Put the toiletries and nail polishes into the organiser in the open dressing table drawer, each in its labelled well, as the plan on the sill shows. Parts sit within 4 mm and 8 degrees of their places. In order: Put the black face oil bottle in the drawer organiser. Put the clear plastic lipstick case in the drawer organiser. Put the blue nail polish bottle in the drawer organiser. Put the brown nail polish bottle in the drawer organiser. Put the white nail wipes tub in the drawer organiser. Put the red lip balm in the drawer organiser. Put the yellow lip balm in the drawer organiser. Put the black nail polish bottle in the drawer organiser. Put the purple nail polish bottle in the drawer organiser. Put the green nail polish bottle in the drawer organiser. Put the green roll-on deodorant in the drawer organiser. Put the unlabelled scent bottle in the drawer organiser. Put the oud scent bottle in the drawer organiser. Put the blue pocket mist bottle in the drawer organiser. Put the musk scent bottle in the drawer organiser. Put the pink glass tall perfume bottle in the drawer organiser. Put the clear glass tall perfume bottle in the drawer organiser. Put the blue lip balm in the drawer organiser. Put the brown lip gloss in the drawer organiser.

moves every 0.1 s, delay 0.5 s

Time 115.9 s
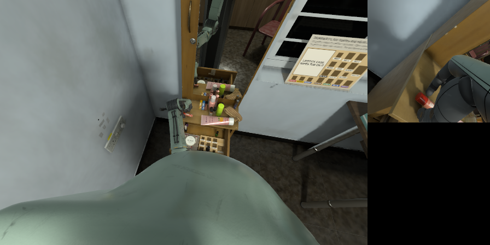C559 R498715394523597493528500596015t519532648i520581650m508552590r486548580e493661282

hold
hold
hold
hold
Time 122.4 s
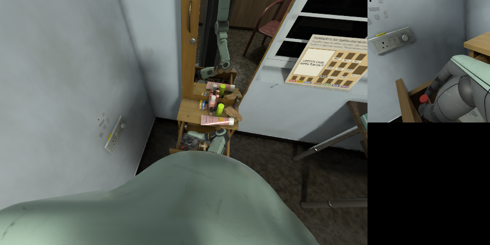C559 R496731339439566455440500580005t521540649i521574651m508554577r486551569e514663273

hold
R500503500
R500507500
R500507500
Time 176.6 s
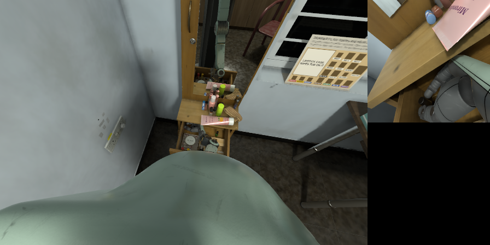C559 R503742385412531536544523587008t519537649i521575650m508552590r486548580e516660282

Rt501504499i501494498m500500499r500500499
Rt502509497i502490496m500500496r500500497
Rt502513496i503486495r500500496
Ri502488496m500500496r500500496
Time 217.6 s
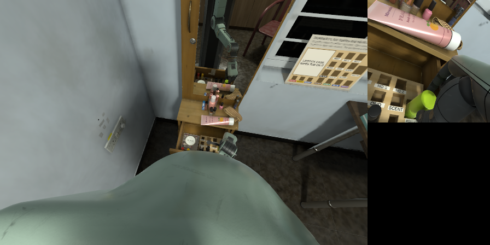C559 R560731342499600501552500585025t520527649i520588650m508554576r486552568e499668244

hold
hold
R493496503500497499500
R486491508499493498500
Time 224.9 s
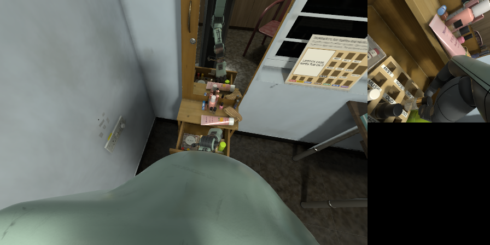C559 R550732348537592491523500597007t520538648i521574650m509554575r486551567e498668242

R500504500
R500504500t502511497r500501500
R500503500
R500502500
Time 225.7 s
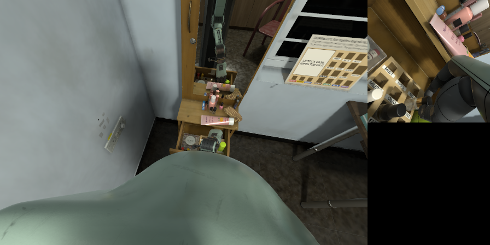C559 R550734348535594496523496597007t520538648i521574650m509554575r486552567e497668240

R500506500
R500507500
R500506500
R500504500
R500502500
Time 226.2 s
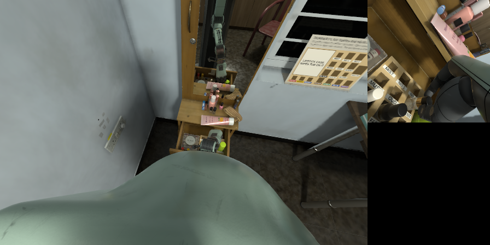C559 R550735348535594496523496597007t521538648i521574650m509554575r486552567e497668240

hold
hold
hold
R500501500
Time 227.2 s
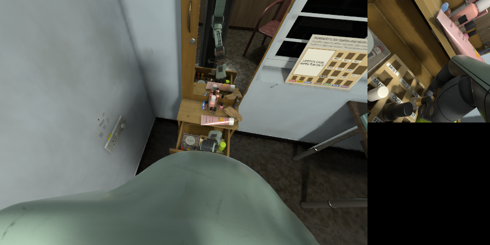C559 R550738348535594496523496597007t521538648i521574650m509554575r486552567e497668241

Rt500497500i500503500
Rt500495500i499504500
Rt500497500m500500501r500499501
Ri500503500m500499506r500498506
Ri500501500m500497509r500497508
Rt499500500m499499509r500497508
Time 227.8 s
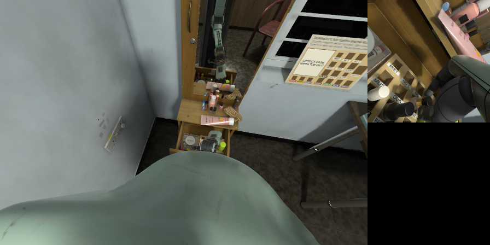C559 R550738348535594496523496597010t521536648i521576650m509554575r486552567e498668241

Rm499501505r500499506
Rm500501504r500500504
Rm500500503
R500498500
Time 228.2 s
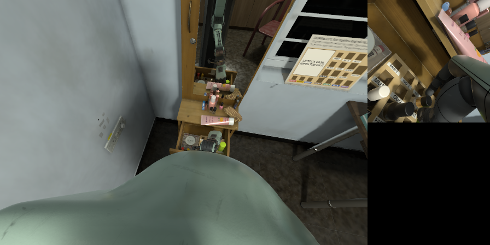C559 R550739348535594496523496597016t520532648i520580650m509554576r486551568e498668241

R500492500500501500500m500500502r500500501
R502483500500503501500
R504470504501505503500
R506459509503507505500
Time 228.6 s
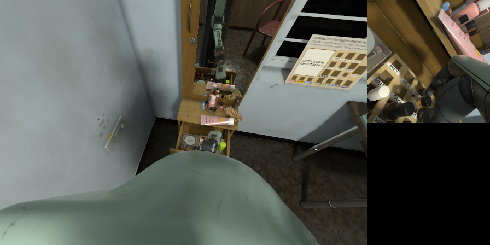C559 R550739348535594496523496597016t520532648i521581650m508553586r486548578e498668241

R509454515504509506500
R510454520504511507500
R509455526504511507500
R508458531504511506500
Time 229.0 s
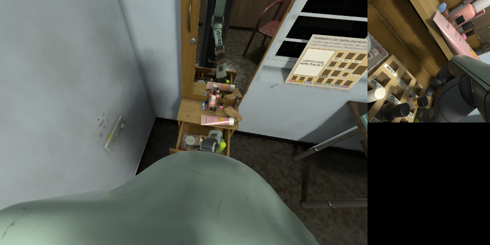C559 R550735348534594495525496597015t520532648i521581650m508553589r486549580e497668241

R505465538503511506500
R503474544502510507500
R502486547502510508500
R501496547501509508500
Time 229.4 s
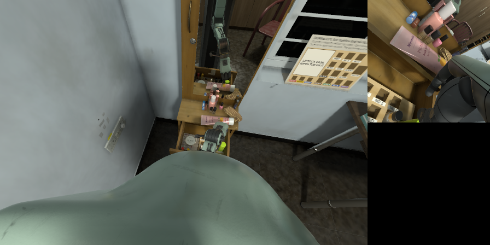C559 R553716354525597497538493592015t520532648i521580650m508553589r486549580e500668247

R499502538501506506500
R498504526501504504500
R498503513
R499500504501501500500
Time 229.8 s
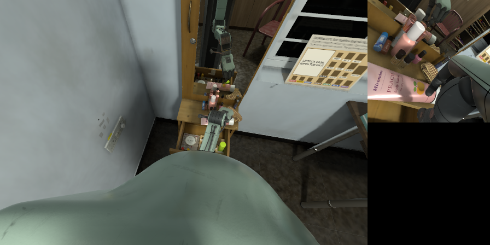C559 R555701370515599498553493585015t519532648i521580650m508553589r486549580e506666265

hold
hold
hold
R498503508501501502500
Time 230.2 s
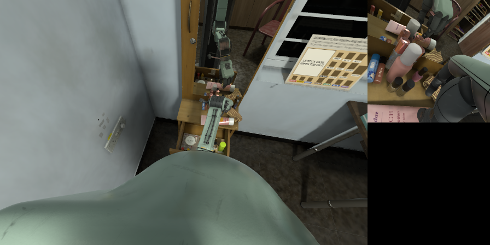C559 R555701387505600498562499578015t519532648i521580650m508553589r486549580e511661281

R494506517501502503500
R491508518500502502500
R490508514500502502500
R491505509
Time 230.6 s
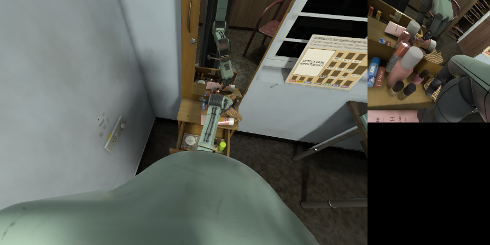C559 R554701388505600499563498578015t519532648i521580650m508553589r486549580e511660282

R493503506501501501500
hold
R499500501
hold
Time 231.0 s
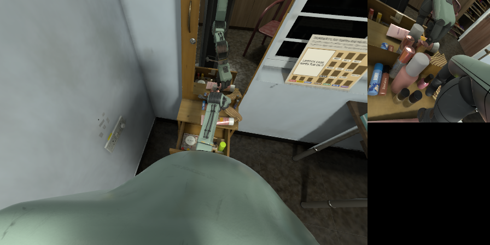C559 R552703393502600499565500576015t519532648i521580650m508553589r486549580e511658286

Rt500502500i500496500
Rt500504500i500494500
hold
Rt500504500i501494500
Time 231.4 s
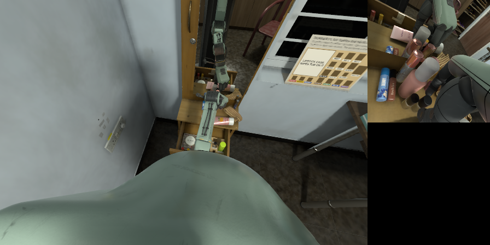C559 R549705397500600500566500575015t519532648i521580650m508553589r486549580e511658288

Rt500503500i501494500
Rt500499500i500498499
Rt500504499i500494498m500500499r500500499
Rt501510497i501491496m500500496r500500496
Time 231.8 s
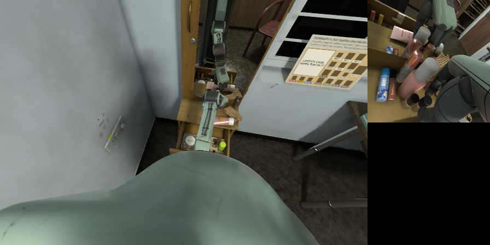C559 R549705397500600500566500575011t520535648i521576650m508553589r486549580e510658288

Rt502513496i502489496
Ri502490497m500500496r500500496
R500500500t502512497i502489497m500500496r500500497
Rm500500496r500500497
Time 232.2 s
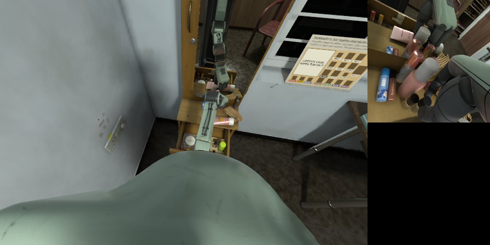C559 R549705397500600500566500575009t519535649i521573650m508553589r486549580e510658288

Rt501507499i500492498m500500496r500501497
Rt501504499i500496499m500500496r500501497
Rr500501497
R500498499m500500498r500501498
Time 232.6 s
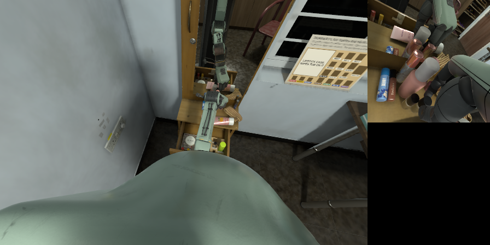C559 R549705397500600500566500575006t519537648i522572650m508553585r486549575e510658288

R501492498501500500500t502505499
R502484495502501500500
R502474490502502499500
R500470481501502499500t501506499i501495499
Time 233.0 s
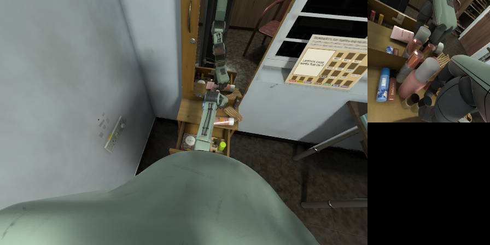C559 R549705397500600500566500575007t519536648i521572650m508553580r486550571e510658288

R497473469499502500500t501507498i501494498
R494481458497503500500t501508498i501492498m500501499r500501499
R492492452495503500500t501509498i501491497m500501498r500501498
R491505452494503501500t501510498i501490497
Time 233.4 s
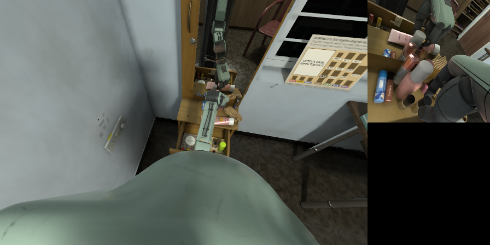C559 R549700395500600502567498575008t520536648i521572650m508553578r486551570e510658287

R491520456495503501500t502512497i502489496
R491533463i502489497m500500499
R492542471499502501500t502511497i501490497
R494547477500503500500t502507499i501494499r500500499
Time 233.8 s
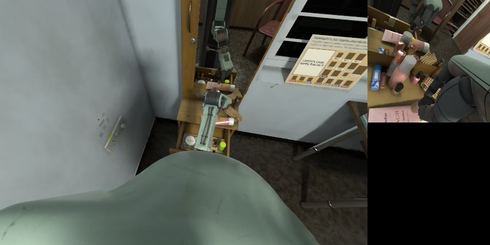C559 R548690383501600502569498572007t520537648i521572650m508553578r486551570e508662279

R494549480501503500500t502505499i501495499m500500501r500500501
R494548482502502500500
R494544483502502500500t501507499i501492498
R495538485502502500500t501508498i501491497
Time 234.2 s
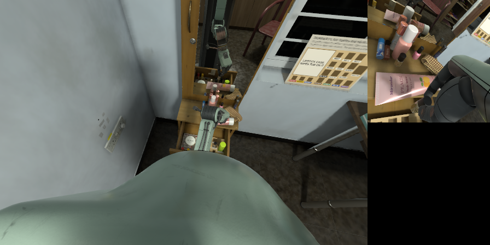C559 R544700362500600496572502570007t520537648i522572650m508554576r486551568e504666263

R496529489502501500500t501510498i501490497m500500499r500500499
R497518494t501511497i501489497
R499508497i501491497
Rt502506498i501494498
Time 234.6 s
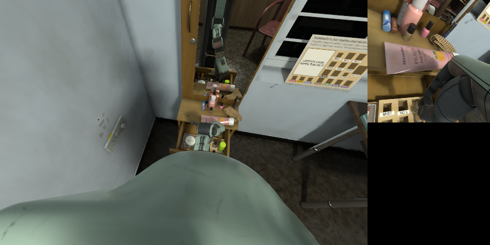C559 R541721354500600498575502567007t520537648i522573650m508554577r486551569e500668250

Rt502505499i501495499m500500501
Rm500499502r500500501
Rt501505499r500499502
hold
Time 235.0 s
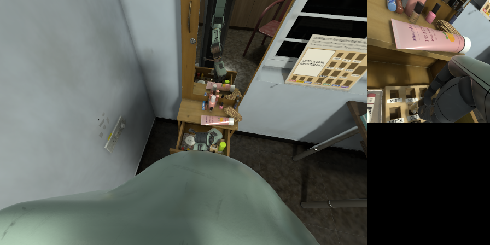C559 R540732350500600500575500566007t520537649i521572650m508554576r486551568e499668244

R500501500
R501502500501500499500
R502504501
R501504501
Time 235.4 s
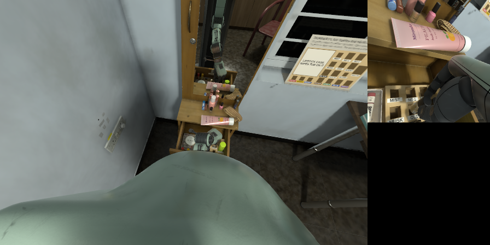C559 R540732350500600500575500566007t521537649i521573651m509553577r486551568e499668244

R500504500
R500504500
R500503500
R500501500
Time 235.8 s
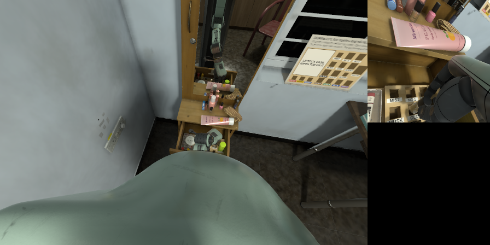C559 R540733350501600500575499566007t520537649i521573651m509553578r486550570e499668243

hold
hold
R500503500
R500506500
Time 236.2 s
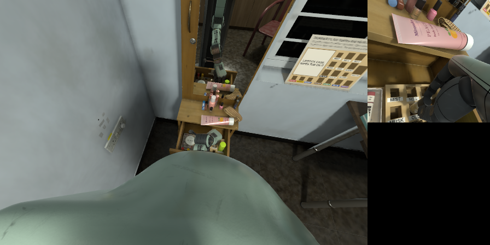C559 R540735350501600500575499566007t520537649i521573651m509553578r486550570e499668244

R500507500
R500506500
R500504500
R500502500
hold
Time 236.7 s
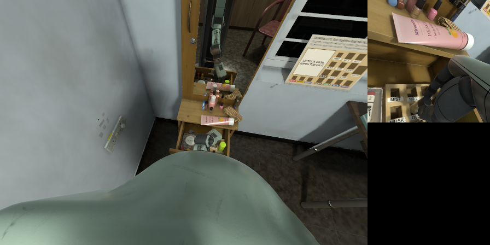C559 R540735350501600500575499566007t520537649i521573651m509553578r486550570e499668244

hold
hold
R500501500
R500502500t500504499i500496499m500500501
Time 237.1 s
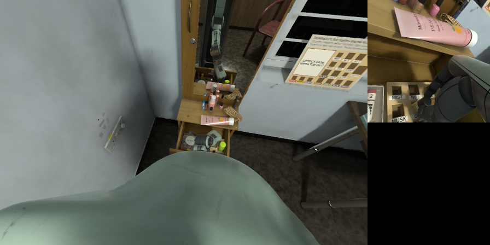C559 R540738350501600500575499566007t520537649i521573651m509553578r486550570e499668244

R500502500t500501500i500499500
Rt500499500i500501500m500500499
Rm500500499
Rt500499500i500501500
Rt500499500i500501500
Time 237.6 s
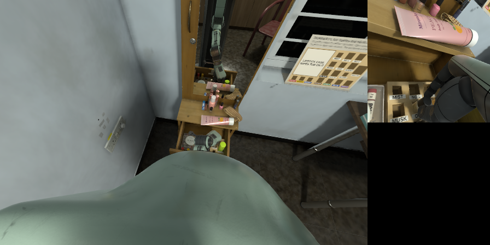C559 R540739350501600500575499566007t520537649i521573651m509553578r486550570e499668244

Rt501497500i500503500
Rt500494500i499507500m500500502r500499503
Rt500495500i499506499r500499506
Rt499498500i499503499m499499508r500499507
Rt499501500m499500506r500499506
Rt500502500m500500504r500499504
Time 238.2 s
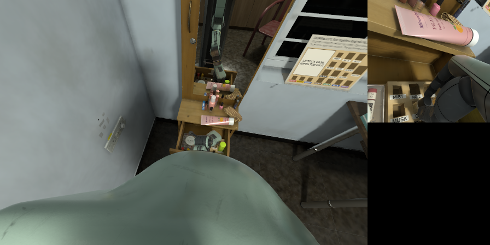C559 R540739350501600501575499566010t520535649i521574651m509553577r486550570e499668244

Rt500502500m500500503
Rm500500503
Rr500500501
Rm500500503
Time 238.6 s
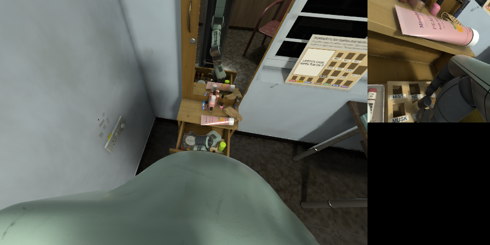C559 R540739350501600500575499566018t520530649i520581650m508553581r486549575e499668244

hold
R500498500
R500491501500501500500
R500482503500503501500
R506469507502505501500
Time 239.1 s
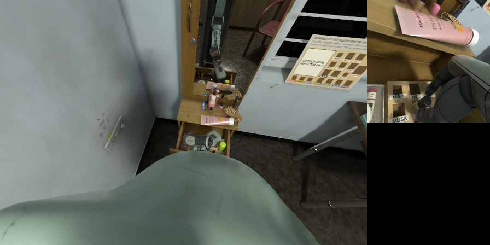C559 R540739350501600500575499566015t520532649i520581650m508552588r486548580e499668244

R514459511503506501500
R522457515504507502500
R529458518504508501500t500502500i500499500
R532459520505508500500
R533461522505508501500t500506499i501495499m500500499r500500498
